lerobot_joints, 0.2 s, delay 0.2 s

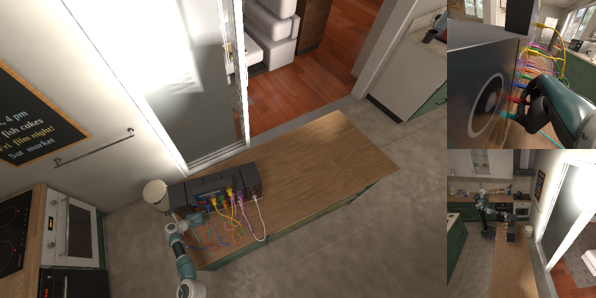R joints 96 16 -118 61 -134 79 -41, 779 -169 981, 53 -10 -84, 27 -92 28, 1, tips 17 35 105, 18 57 108, 6 45 62, -10 44 56, -22 42 51. Torso joints 685. Base. Camera 484 -515 2213, 51 17 -84, 9 -99 -14
{"j1.pos": 96.0, "j2.pos": 15.9, "j3.pos": -117.7, "j4.pos": 61.4, "j5.pos": -133.6, "j6.pos": 78.7, "j7.pos": -41.1, "grip.pos": 1, "thumb_x.pos": 17.1, "thumb_y.pos": 35.1, "thumb_z.pos": 105.4, "index_x.pos": 18.5, "index_y.pos": 56.7, "index_z.pos": 107.7, "middle_x.pos": 6.4, "middle_y.pos": 44.9, "middle_z.pos": 62.5, "ring_x.pos": -9.9, "ring_y.pos": 43.8, "ring_z.pos": 55.8, "little_x.pos": -21.9, "little_y.pos": 42.4, "little_z.pos": 50.7, "t1.pos": 685.5, "forward.pos": 0.0, "left.pos": 0.0, "turn_left.pos": 0.0}

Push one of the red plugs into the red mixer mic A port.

{"j1.pos": 95.4, "j2.pos": 14.7, "j3.pos": -117.4, "j4.pos": 58.9, "j5.pos": -133.3, "j6.pos": 78.0, "j7.pos": -42.1, "grip.pos": 0, "thumb_x.pos": 21.9, "thumb_y.pos": 58.3, "thumb_z.pos": 91.0, "index_x.pos": 24.3, "index_y.pos": 34.3, "index_z.pos": 91.4, "middle_x.pos": 6.4, "middle_y.pos": 45.7, "middle_z.pos": 62.2, "ring_x.pos": -9.9, "ring_y.pos": 43.8, "ring_z.pos": 55.7, "little_x.pos": -21.8, "little_y.pos": 42.4, "little_z.pos": 50.4, "t1.pos": 685.4, "forward.pos": 0.0, "left.pos": 0.0, "turn_left.pos": 0.0}
